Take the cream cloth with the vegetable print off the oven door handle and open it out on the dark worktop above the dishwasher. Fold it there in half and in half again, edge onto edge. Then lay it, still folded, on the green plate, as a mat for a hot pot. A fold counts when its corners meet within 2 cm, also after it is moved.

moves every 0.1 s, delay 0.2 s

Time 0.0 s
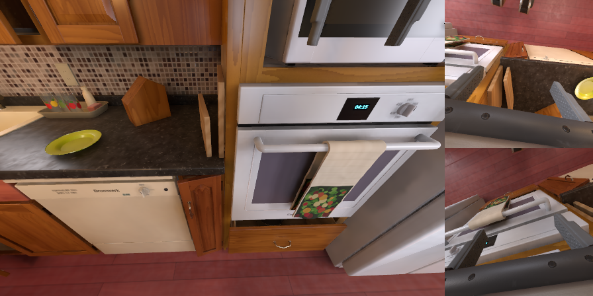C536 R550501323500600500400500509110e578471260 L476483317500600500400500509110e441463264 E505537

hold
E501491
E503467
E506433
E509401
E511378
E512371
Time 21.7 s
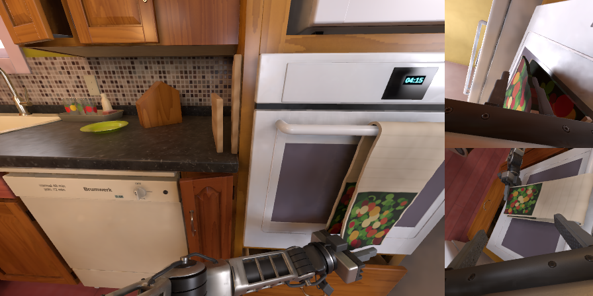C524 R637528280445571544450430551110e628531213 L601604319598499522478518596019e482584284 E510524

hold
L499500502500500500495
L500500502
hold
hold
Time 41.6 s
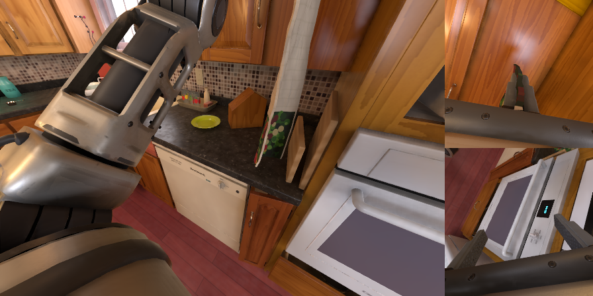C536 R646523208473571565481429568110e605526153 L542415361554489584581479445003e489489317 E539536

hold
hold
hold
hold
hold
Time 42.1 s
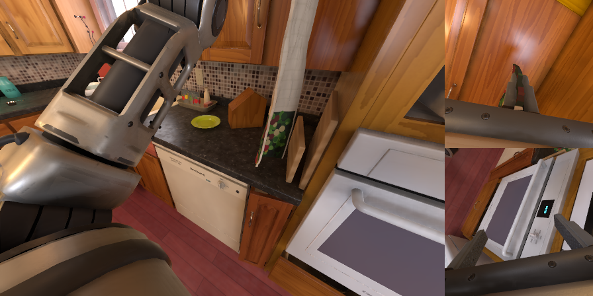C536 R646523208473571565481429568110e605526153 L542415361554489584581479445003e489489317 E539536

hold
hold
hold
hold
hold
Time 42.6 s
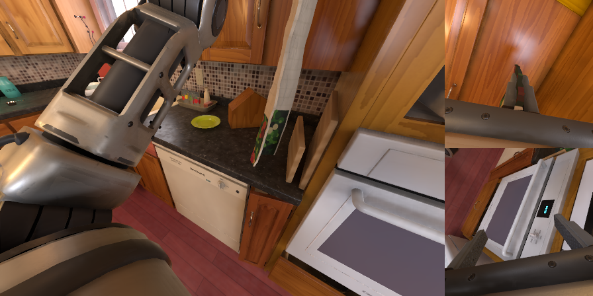C536 R646523208473571565481430568110e605526153 L542415361554489584581479445003e489489317 E539536

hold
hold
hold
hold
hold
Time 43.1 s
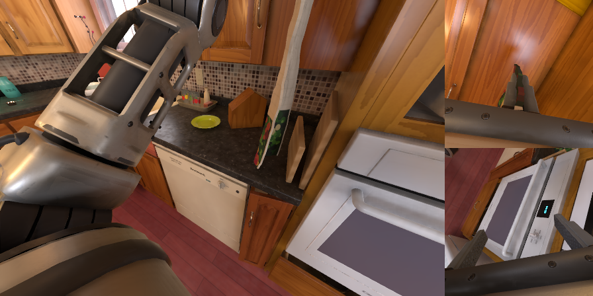C536 R646523208473571565481430568110e605526153 L542415361554489584581479445003e489489317 E539536

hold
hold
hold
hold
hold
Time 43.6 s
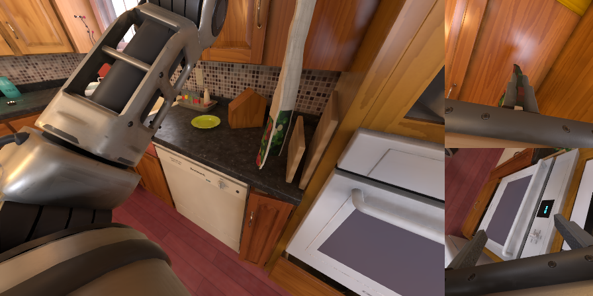C536 R646523208473571565481429568110e605526153 L542415361554489584581479445003e489489317 E539536

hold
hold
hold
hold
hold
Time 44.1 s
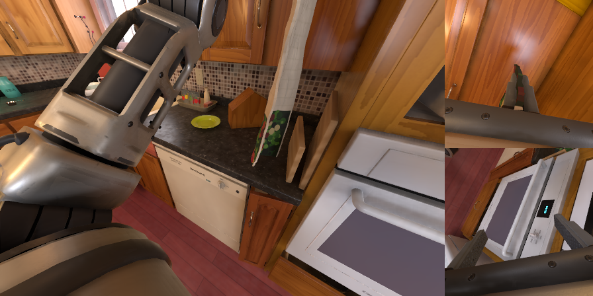C536 R646523208473571565481430568110e605526153 L542415361554489584581479445003e489489317 E539536

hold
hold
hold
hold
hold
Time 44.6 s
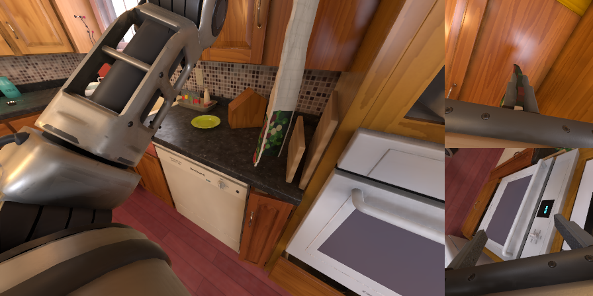C536 R646523208473571565481429568110e605526153 L542415361554489584581479445003e489489317 E539536

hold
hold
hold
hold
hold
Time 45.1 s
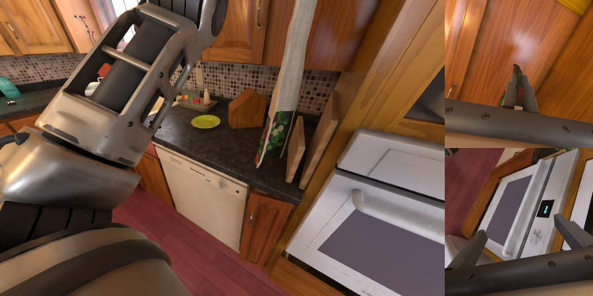C536 R646523208473571565481430568110e605526153 L542415361554489584581479445003e489489317 E539536

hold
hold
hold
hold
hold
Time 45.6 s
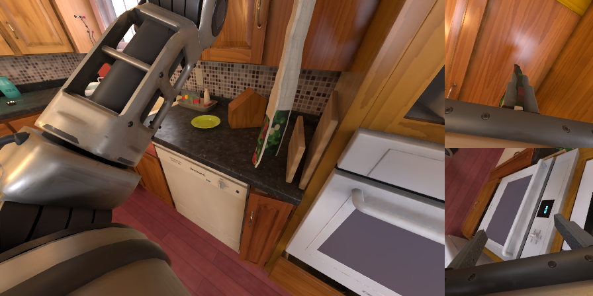C536 R646523208473571565481429568110e605526153 L542415361554489584581479445003e489489317 E539536

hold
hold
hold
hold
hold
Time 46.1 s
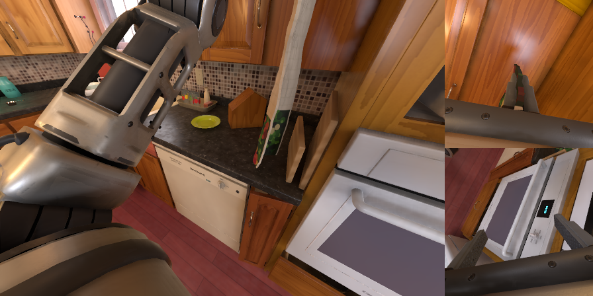C536 R646523208473571565481429568110e605526153 L542415361554489584581479445003e489489317 E539536

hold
L501500499
L502501499
L504501498
L505502497
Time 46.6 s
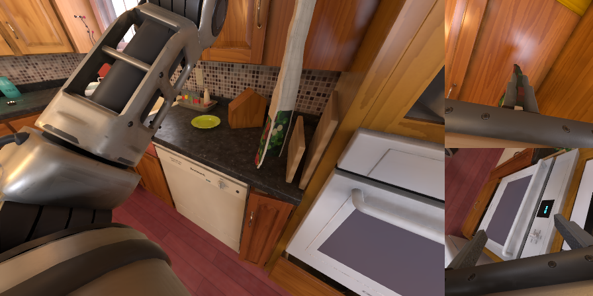C536 R646523208473571565481430568110e605526153 L542415361554489584581479445003e489489317 E539536

L506502496
L506503496
L507502496
L507502496
L506502496
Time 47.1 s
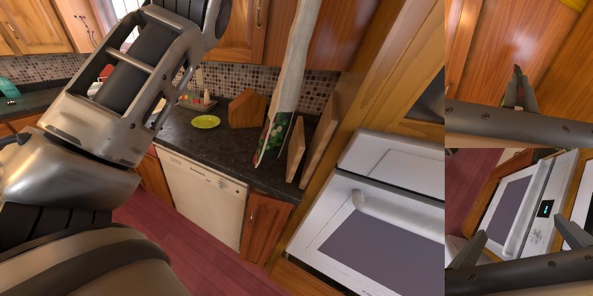C536 R646523208473571565481430568110e605526153 L545416360554489584581479445003e490490316 E539536

L506503496
L507503496
L507503496
L507503496
L505505497
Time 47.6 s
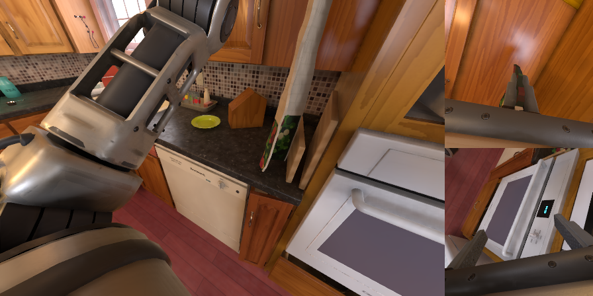C536 R646523208473571565481430568110e605526153 L548417357554489584581479445003e492490316 E539536

L499510501499499500500
L491515506
L481522512498499500500
L473527518497499499500
L467529523496499498500e486530524
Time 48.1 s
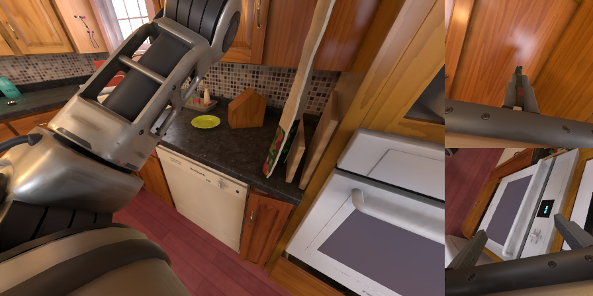C536 R646523208473571565481429568110e605526153 L548423358553490584581479446003e491497321 E539536

L463530525495498498500
L461530526495497497500
L460529527495496496500
L461529527494497496500
L462530526495497496500
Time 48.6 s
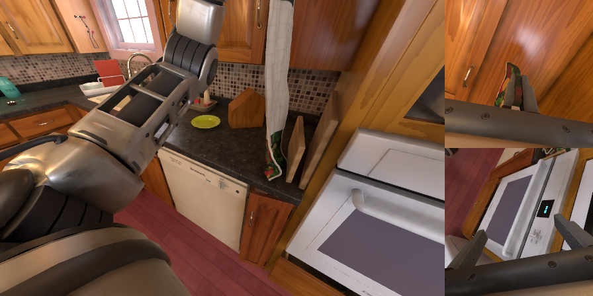C536 R646523208473571565481429568110e605526153 L528439371550494586582471450003e481513333 E539536

L463532525496497496500
L464534524496497497500e477533509
L465535524496497498500e476533507
L465536524496497498500e475533504
L464536523496496497500e476533501
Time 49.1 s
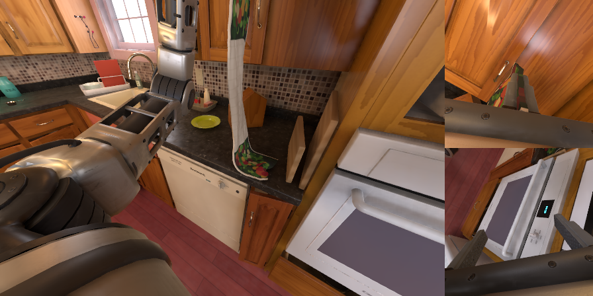C536 R646523208473571565481429568110e605526153 L508457384546498589582462457003e467530339 E539536

L465536524496497497500
L465535523496497497500
L465536523496497498500
L465536524497496498500e478530493
L465536524497496498500e481528492
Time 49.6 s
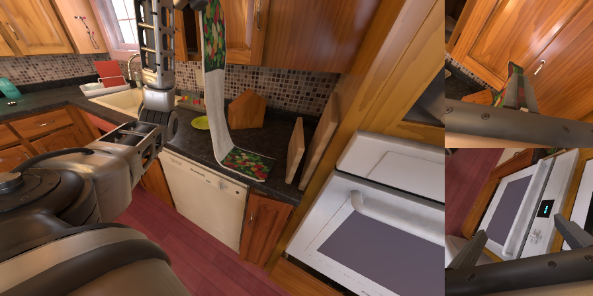C536 R646524208473571565481429568110e605527153 L489477397541502591582455464003e453548338 E539536

L464535524497496498500e482525491
L464534523497497498500e483522490
L464535523497496498500e485522489
L464535524497496498500
L464535524497496498500e476514487
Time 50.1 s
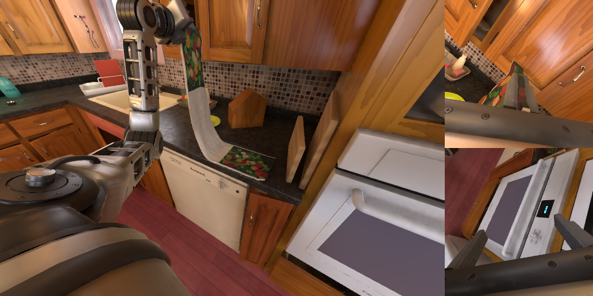C536 R646523208473571565481429568110e605526153 L470495409536505593582451471003e443561333 E539536

L464535523497496499500e475512486
L467531520498496499500e476508487
L473526517498497499500e480505489
L480519512498498499500e483502492
L487512508499498499500e485499494
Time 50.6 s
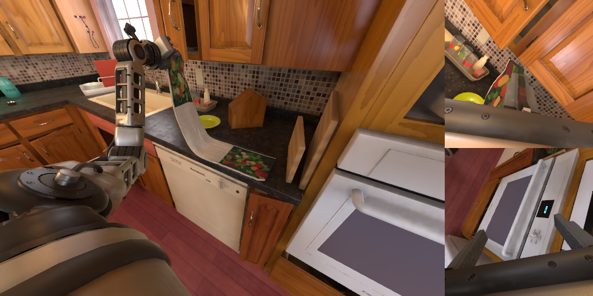C536 R646523208473571565481429568110e605526153 L451513421530508595583448478003e431567326 E539536

L494505504e490498496
L499501501
hold
hold
hold
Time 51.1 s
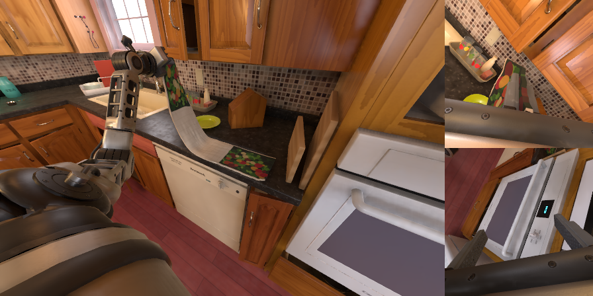C536 R646523208473571565481429568110e605526153 L446518424528509596582447480003e427567324 E539536

hold
hold
hold
hold
hold
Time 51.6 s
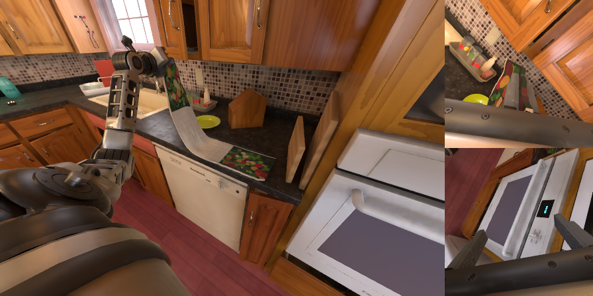C536 R646523208473571565481429568110e605526153 L446518424528509595582447480003e427567324 E539536

hold
hold
hold
hold
hold
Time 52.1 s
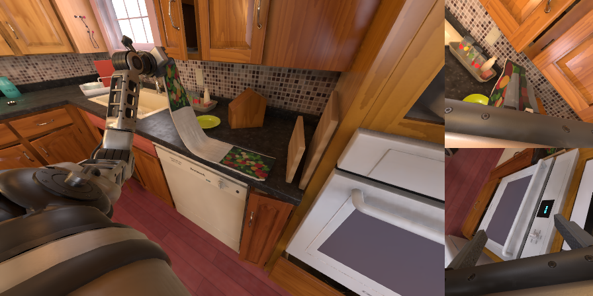C536 R646523208473571565481429568110e605526153 L446518424528509595582447480003e427567324 E539536

hold
hold
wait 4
R500504500e500504500 L500504500e500504500
R500511500e500511500 L500511500e500511500
R500519500e500518500 L500519500e500518500
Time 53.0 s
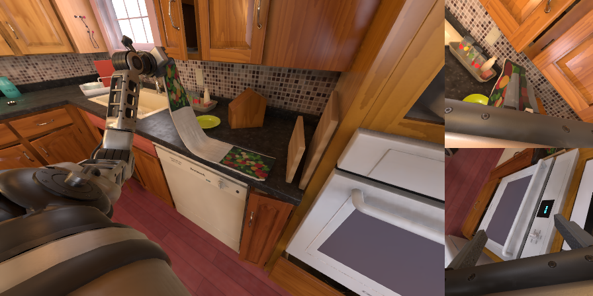C536 R646523208473571565481429568110e605526153 L446518424528509596582447480003e427567324 E539536

R500524500e500523499 L500524500e500523499
R500525500e499524499 L500525500e501524499
R500523500e500523499 L500524500e501523499
R500521500e500521500 L500521500e500521500
R500521500e500521500 L500521500e500520500
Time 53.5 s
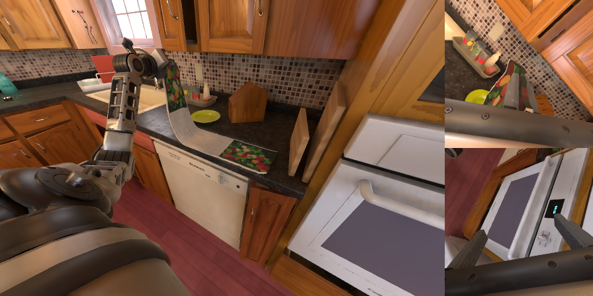C536 R646525208473571566481429568110e605527153 L446519424528509596582447480003e427568323 E539536

R500519500e500519500 L500519500e500519500
R500518500e500518500 L500518500e500518501
R500518500e500519500 L500519500e500519501
R500519500e500520501 L500519500e500519501
R500515500e501517502 L500515500e500517502
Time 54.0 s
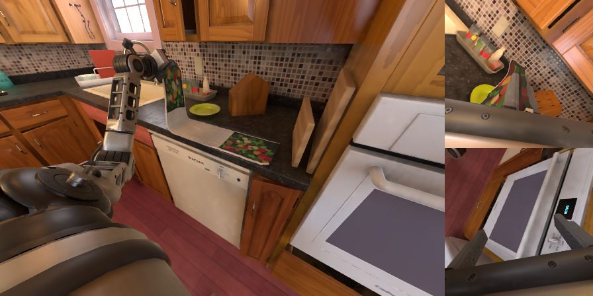C536 R646525208473571565481429568110e605527153 L446519424528509596582447480003e427568323 E539536

R500508500e501510502 L499508500e500510503
hold
hold
L500500500
hold
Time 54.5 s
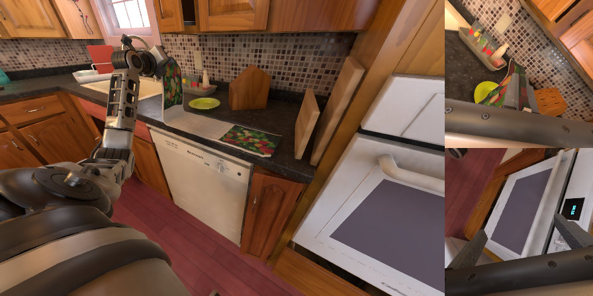C536 R646522208473571565481429568110e605526154 L446517424528509595582447480003e427566324 E539536

hold
L497503502
L492507504499499500500
L484513509497497499500
L476519514496495499500
L469526518496494500500e488497494
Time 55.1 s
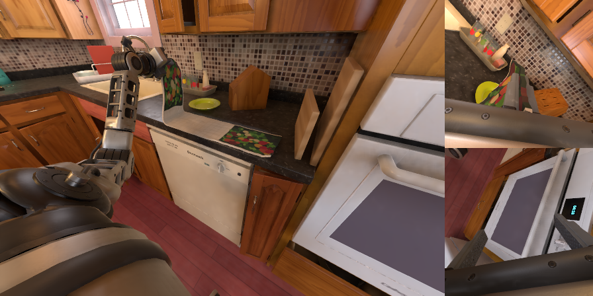C536 R646523208473571565481430568110e605526153 L444519426528510596583447482003e426566324 E539536

L463532521496493500500e484494493
L460534522495492499500e483490494
L460534522495492499500e486488498
L463533520495492500500e488486500
L466533518495493501500
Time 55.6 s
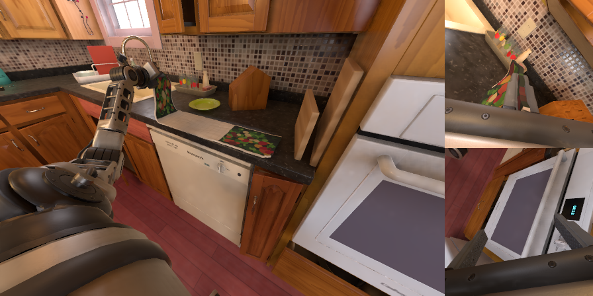C536 R646523208473571565481430568110e605526153 L426535436516517597583445496003e419563321 E539536

L470532516495493503500e499489504
L474532514496493504500e499489504
L476531512496493504500
L478530511496493504500
L481528510496494505500
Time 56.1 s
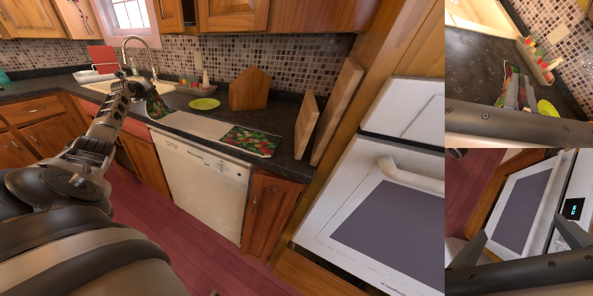C536 R646523208473571565481429568110e605526153 L409553445503525597585448511003e417557323 E539536

L482526508496494505500
L485523506496495505500
L489520505497496505500
L492515503498497504500
L494510502499498503500
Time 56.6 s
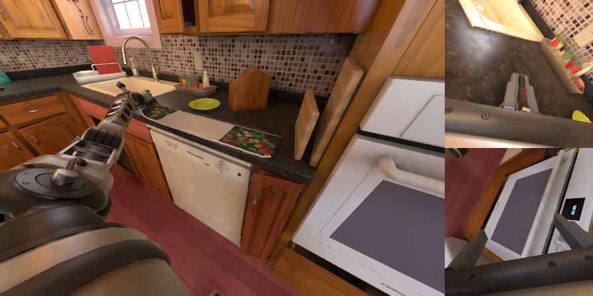C536 R646523208473571565481429568110e605526153 L399567450491532595587457522003e424553329 E539536

L496505501
L497501500
hold
hold
L500500500499499500510
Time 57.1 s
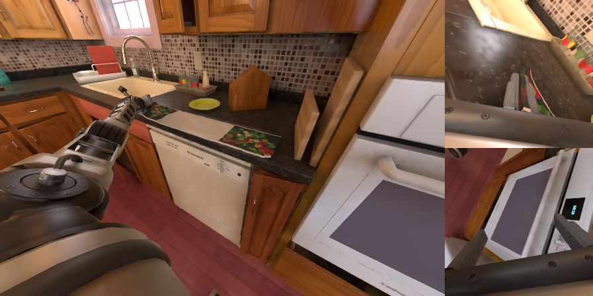C536 R646523208473571565481429568110e605526153 L397570450488532594588460525003e424551329 E539536

L500500500499499500504
hold
hold
L499501500500500500511
hold
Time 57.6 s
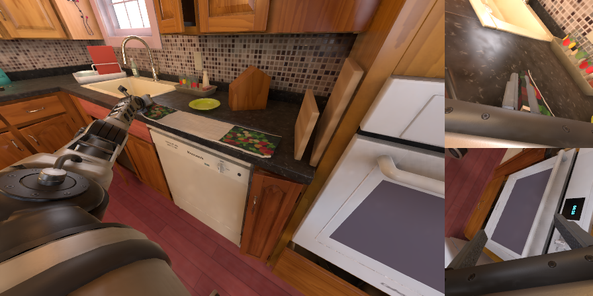C536 R646523208473571565481429568110e605526153 L397570450487533594588460526005e424551329 E539536

L499500500501500500515
L497497497e488500494
L495494491500500500504
L495491485
L497486482e464490476
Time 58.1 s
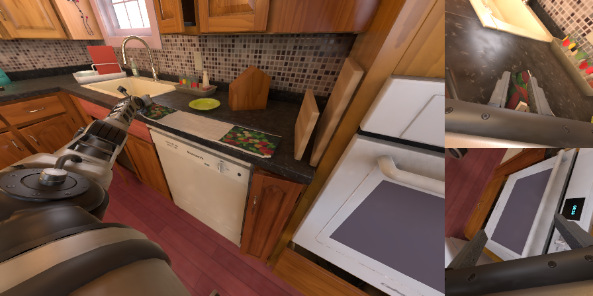C536 R646523208473571565481430568110e605526153 L396569449487532594588460526033e419550326 E539536

L498484481e464476476
L499484482500500500500e469460479
L503486485e480451487
L505486488500501500500e491447493
L505487489500501499500e497454494
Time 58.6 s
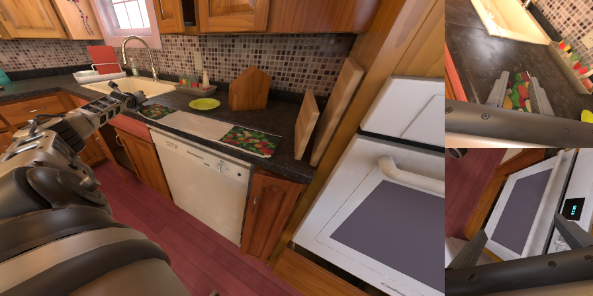C536 R646523208473571565481430568110e605526153 L394561440487532594588461526033e403535316 E539536

L503489487e497466492
L501486486500500499500
L505482484499503501500
L510478482499506503500
L514482484498509506500
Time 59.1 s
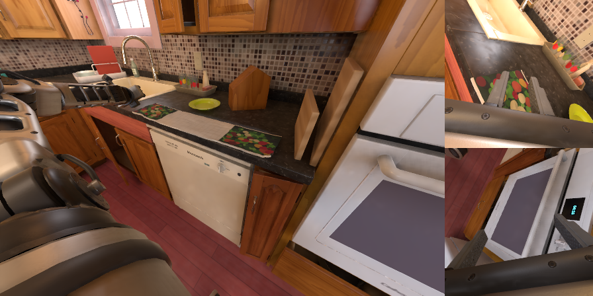C536 R646523208473571565481430568110e605526153 L397555433488532594589461524033e401517311 E539536

L517491488498512508500
L519498491498515510500
L519500493498516510500
L519501493497516510500
L519502493497516510500
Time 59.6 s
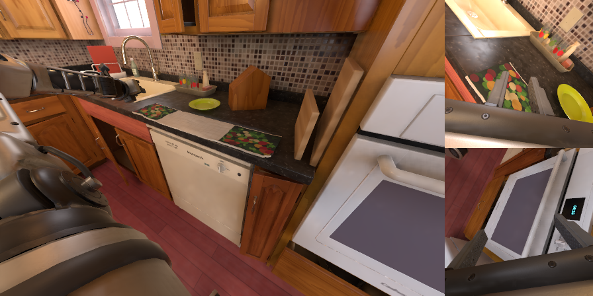C536 R646523208473571565481430568110e605526153 L405548426504535594597474505033e401506306 E539536

L519501492498516510500
L518502492498516510500
L517502493498515510500
L515501494498513508500
L510500495499509506500
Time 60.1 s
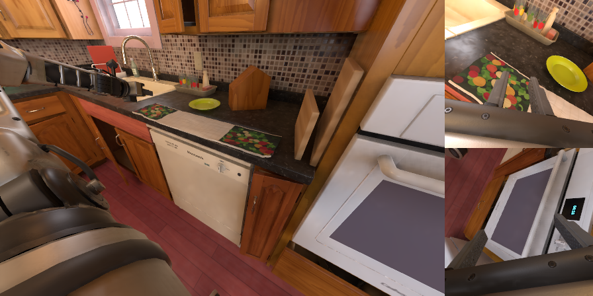C536 R646523208473571565481430568110e605526153 L415549422524542588597493477033e404501306 E539536

L506500497499506504500
hold
L501500500
hold
hold
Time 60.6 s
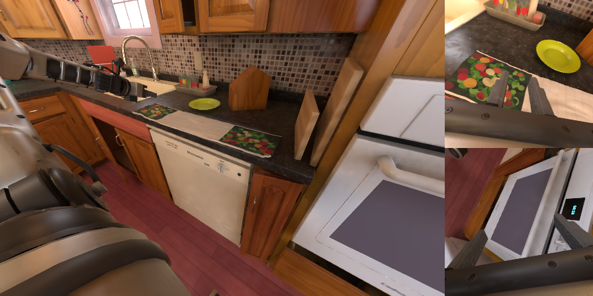C536 R646523208473571565481429568110e605526153 L419549420531546583594500465033e405499307 E539536

L504504500500502500496
L510508501500504500484
L518514502500506500500
L523520503499508500491
L526525503499510500500
L525527502499510500495
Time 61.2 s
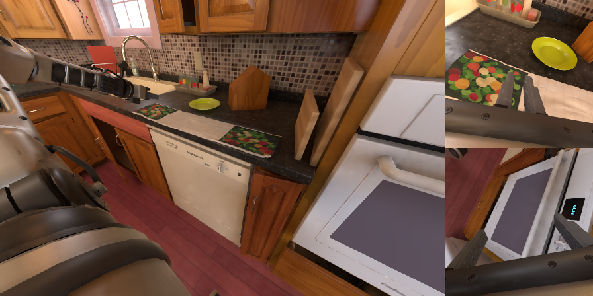C536 R646523208473571565481429568110e605526153 L425554421537546581591500459006e405504310 E539536

L519527501500508501500e502518511
L513524501500505501500e501517509
L507520501500502500500e499515505
L502517500
L500512500
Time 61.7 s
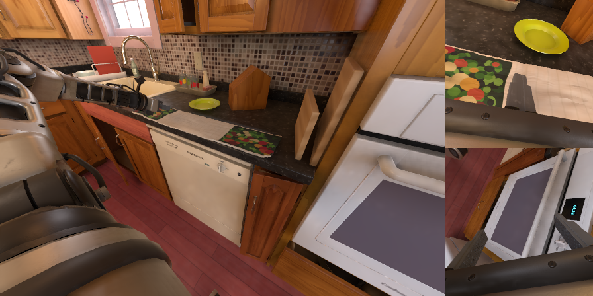C536 R646523208473571565481429568110e605526153 L435567422547547574584500446000e405514315 E539536

L500508500
hold
hold
hold
L500501500
